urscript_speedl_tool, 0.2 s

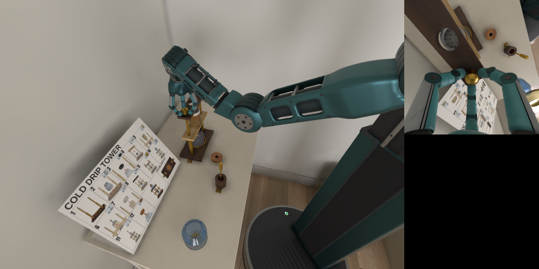R -103 459 618, 0 100 0, 16 -1 -99, 29, tips 0 -23 152, 21 12 152, -19 11 153. Base. Camera 1474, -5 70 71, 100 7 0

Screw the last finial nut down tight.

speedl(in_tool([0.000, 0.000, 0.000, 0.01, 0.01, -1.85]), a=5)
rq_move(222)
set_thumb([0.000, 0.010, 0.002])
set_index([-0.011, -0.005, 0.000])
set_middle([0.013, -0.007, 0.000])
set_base([0.000, 0.000, 0.00])
